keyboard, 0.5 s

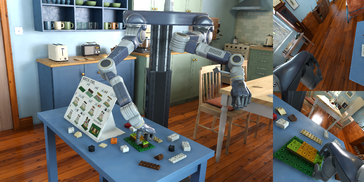R 60 619 1157, -3 100 3, 84 1 54, 18, tips 17 24 107, 17 68 108, 6 45 63, -10 43 56, -22 41 51. L 478 400 1102, 0 100 0, 1 0 100, 0, tips 17 -38 106, 18 -57 108, 6 -43 74, -10 -41 66, -21 -39 59. Base. Camera 641, 1 28 96, 100 -3 0

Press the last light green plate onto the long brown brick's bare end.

R> d1 r18 s2 k2 q1 l2 z4 thumb -1 -1 0 index -1 4 0 middle 0 -2 7 ring 0 -2 6 little 0 -1 4
